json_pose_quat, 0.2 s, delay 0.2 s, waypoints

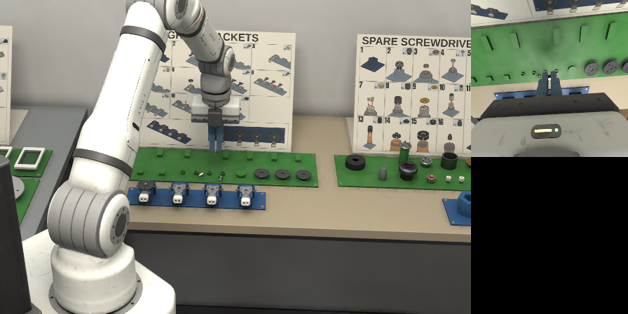R 583 230 73, 1 1 -100, 68 -74 0, 5. Base. Camera -545 -913 1024, 62 59 -52, 70 -71 2
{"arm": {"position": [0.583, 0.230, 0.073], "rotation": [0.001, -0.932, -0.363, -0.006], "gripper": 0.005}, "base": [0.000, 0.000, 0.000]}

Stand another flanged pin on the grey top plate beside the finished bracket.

{"arm": {"position": [0.481, 0.211, 0.072], "rotation": [0.000, -0.929, -0.369, -0.003], "gripper": 0.000}, "base": [-0.001, 0.000, 0.000]}
